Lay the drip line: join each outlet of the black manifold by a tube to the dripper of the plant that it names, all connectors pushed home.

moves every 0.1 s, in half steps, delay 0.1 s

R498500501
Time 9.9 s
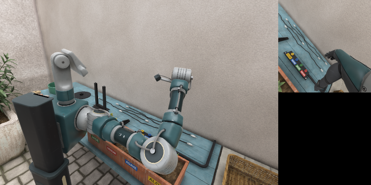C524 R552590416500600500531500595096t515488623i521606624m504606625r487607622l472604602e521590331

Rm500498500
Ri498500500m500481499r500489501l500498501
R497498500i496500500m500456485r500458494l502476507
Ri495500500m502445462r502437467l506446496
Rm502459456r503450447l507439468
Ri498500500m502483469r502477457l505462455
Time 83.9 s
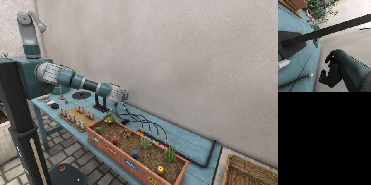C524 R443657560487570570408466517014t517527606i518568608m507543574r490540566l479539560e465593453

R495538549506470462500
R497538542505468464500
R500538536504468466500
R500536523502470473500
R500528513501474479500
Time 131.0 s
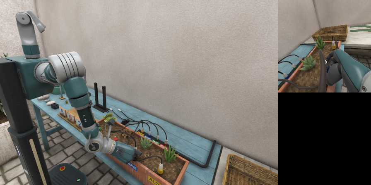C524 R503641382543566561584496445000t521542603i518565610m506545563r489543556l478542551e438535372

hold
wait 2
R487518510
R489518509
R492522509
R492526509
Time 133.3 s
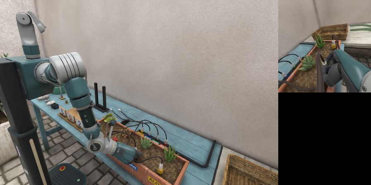C524 R505640382541567561584498445009t518531607i518564607m506543573r490540564l478540557e437532372

R504460499t500500499i500501500r500500503
R503476498i500499500r500500502
Ri500499500l501499501
Rr500500499
hold
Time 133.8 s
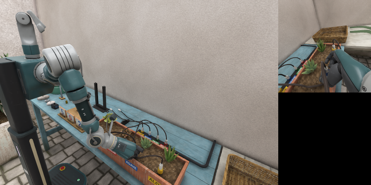C524 R505634381541567562584499445011t517529607i517565608m506543574r490540568l479539560e434528372

Rt500502500i500497500r500500498
Rt500504500i501495500
R500500503t500504500
Rt500503500i501495500
Rt500502500i500495500
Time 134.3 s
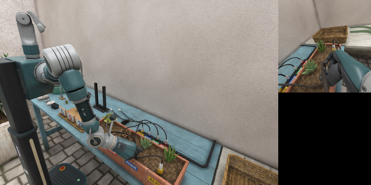C524 R505634382541567562584498445005t518532607i518561608m506543574r490540566l479539560e434528372

Rt500502500i500495500
Rt500502500i500495500
Rt500503500i501495500
Rt500503500i501495500
R498498504t500504499i501495499
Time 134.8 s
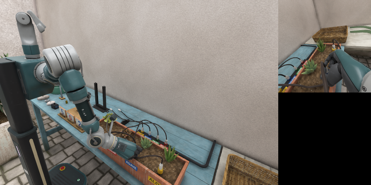C524 R505634381541567562584498445000t518535607i519554608m506543574r490540566l479539560e434528372

Rt500504499i500499499
Rt500505499
Rt500504497i500495497
Rt500505497i501493497m500500498r500501498l500501498
Ri502492496m500500497r500500497l501500497
R498504501t501506496m500500497r500500497
R498506501i501492496m500500497r500500497l500500498
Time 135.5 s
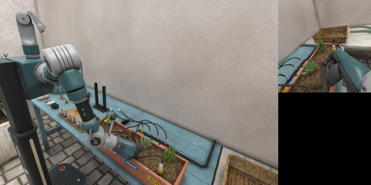C524 R505634381541567562584498445000t518537607i520554608m506543571r490540563l479539557e434528372

R500510503t500507496m500500497r500500497l500500498
R501516504t500508496i501491496m500500497r500500497l500500498
R501520504t501509495i502491495m500500497r500501498l500501498
R499524506t501510495m500501498
R501526507i501490495
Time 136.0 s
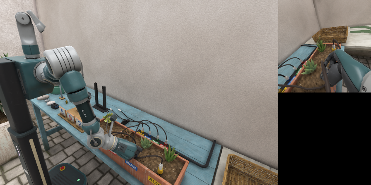C524 R506635381542567562584498445000t518536605i520553607m507544567r490541560l479540554e436530372

R501528507t500511496
R498528507i501490496
Rt500512496i500489496
hold
hold
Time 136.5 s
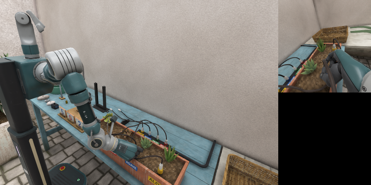C524 R506636382542567561584497445000t519536604i519553605m507544566r490541560l478540554e437532372

Rt500514495i502488495r500501499
hold
R496520505
R498510504t500509497i501493497m500499501r500500501l500500501
R500500503t499499501i499505501m500499505r500498503l500499504
R500500503t498492503i498513503m500499507r500498504
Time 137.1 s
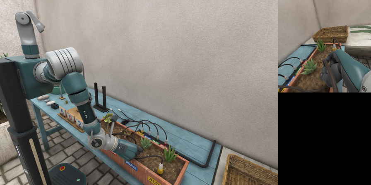C524 R506636382542567561584498445000t519536604i520553605m507544567r490542560l478540554e436531373

R498502501t498490503i498515502r500498504l500500503
R491488489500500497500t498490503i498511501m500500503r500500502l501500502
R478468472t500496500i499504500r500500502l501500502
R464446450503496498500t500500499i499500500r500500502l501500502
R454432437507488499500i500499500r500500502l500500501
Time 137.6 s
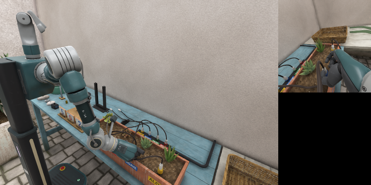C524 R503630376541566562584498446015t517526607i517568608m507543574r490540565l479539559e431526371

R448422429508480501500e472462504
R443416430511474501500e486468511
R439414444514470505500
R435416462516466505500
R434420483518460504500
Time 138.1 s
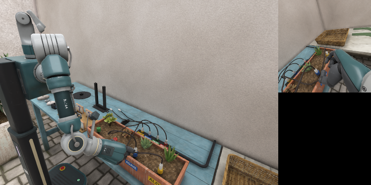C524 R489611361526561575593504464014t517526606i517567608m507543574r490540566l479539560e425517373

R435430505520458503500
R441442528521456501500
R448454548520454500500
R456466564520454497500
R460474576519454495500
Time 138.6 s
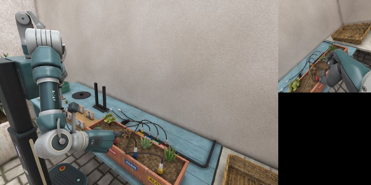C524 R472594368490545589599509507014t517526606i517567608m507543574r490540566l479539560e423516373

R466484590519454493500
R470490599518456491500
R475498608517458489500
R478506616514460489500
R481512623512464486500
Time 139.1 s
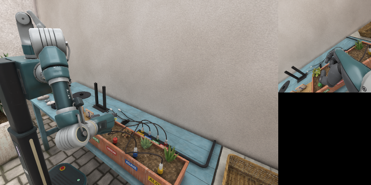C524 R463591390462534586591499541014t517526606i517567608m507543574r490540566l479539560e426515375

R484518626509468485500
R488522628507472482500
R489526630504476482500
R493530632500480480500
R496536632494484479500
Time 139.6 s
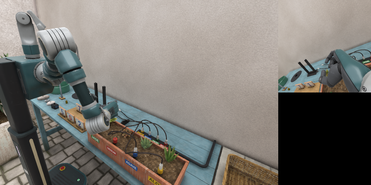C524 R459597421445535575576484563014t517526606i517567608m507543574r490540566l479539560e431516379

R499540630491488479500
R501542628488490479500e530528502
R504544626487494480500
R504548623484498479500
R506552622480502480500
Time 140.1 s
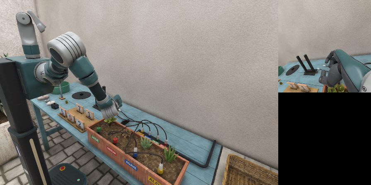C524 R459610457445553565564477573014t517526606i517567608m507543574r490540566l479539560e439523380

R507554621477504480500
R509558619475504481500
R510558611477506483500
R507548588480506487500
R506536564485506491500
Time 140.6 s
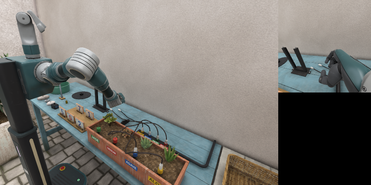C524 R462624485455571554563482576014t517526606i517567608m507543574r490540566l479539560e451539383

R505530549487506493500
R504530545487506493500
R503528540488504494500
R502522532492502496500
R498518524495502496500e506556498
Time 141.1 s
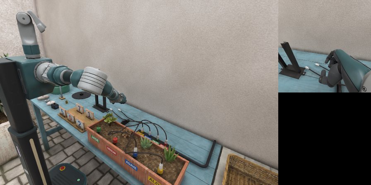C524 R464632495460578548564486575014t517526606i517567608m507543574r490540566l479539560e456555385

R497516522495502496500e506550501
R498516524495502496500e511538511
R500516523495502496500
R500516523495504496500
R500514523495504496500
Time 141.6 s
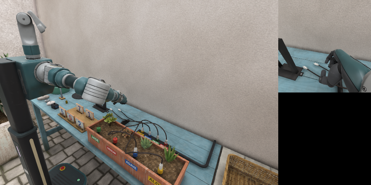C524 R464636500463582545565488575014t517526606i517567608m507543574r490540566l479539560e459564387

R500514523495502496500
R500516523493502498500
R502536542486504495500
R507564571478508492500
R512584587474510490500e554512638
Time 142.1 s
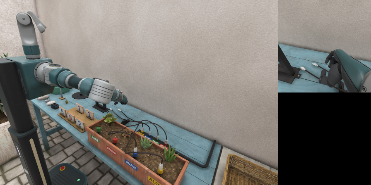C524 R465643508467586538567493574014t517526606i517567608m507543574r490540566l479539560e466566402

R510592585475510491500e540520643
R504586568482508493500e522530617
R498578547e508540582
R495562526e502534554
R494546515
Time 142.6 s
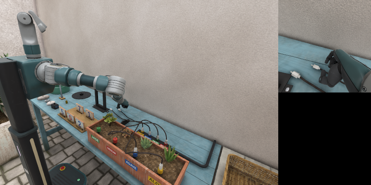C524 R467667526473593526571501570014t517526606i517567608m507543574r490540566l479539560e472574429

R493526508
hold
R497500500
hold
hold
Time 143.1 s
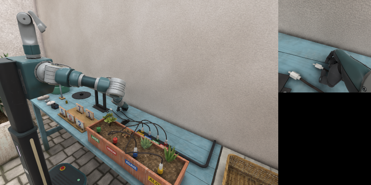C524 R467671527473593527571500570014t517526606i517567608m507543574r490540566l479539560e472576431

hold
R498498497
R496498495
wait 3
R497504502t500503500i500497500
R496508505t500502499i500497499
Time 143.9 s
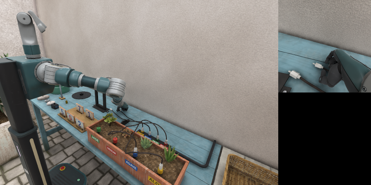C524 R467672527473593526571500570012t517528606i517566608m507543574r490540566l479539560e472576431

R495514504t501509497i502491496m500500498r500501498l500500498
R495516504t500501500i500499500m500501500r500501500l500500499
R496514501t501506498i501494498m500500499r500500499l500500499
R496510501t500497502i499503502m500500502r500500501l500500501
Rt500498502
